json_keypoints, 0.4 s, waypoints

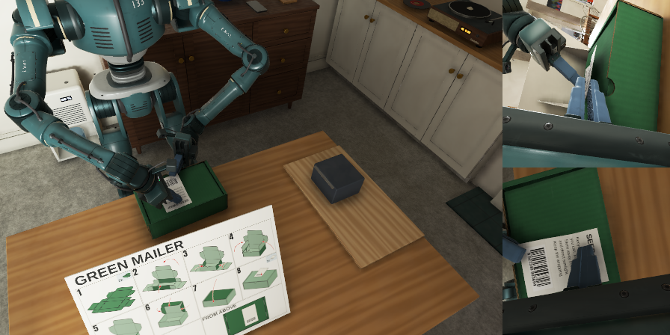R 588 -20 909, 0 52 -86, 100 4 2, 0. L 495 1 909, 80 -60 -7, -9 -1 -100, 6. Base. Camera 1191 -116 1688, -59 32 -74, 45 89 4
{"right": {"points": [588.0, -82.0, 1011.4, 577.6, -20.4, 908.5, 597.5, -19.7, 908.8]}, "left": {"points": [398.9, 72.5, 917.2, 493.7, 0.8, 896.1, 496.0, 0.9, 922.1]}, "base": [0.0, 0.0, 0.000]}

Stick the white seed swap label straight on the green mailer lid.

{"right": {"points": [588.0, -81.2, 1005.2, 577.5, -20.2, 901.9, 597.5, -19.5, 902.2]}, "left": {"points": [394.9, 75.3, 917.9, 489.2, 3.6, 892.3, 492.4, 3.8, 927.2]}, "base": [-0.1, 0.2, 0.000]}
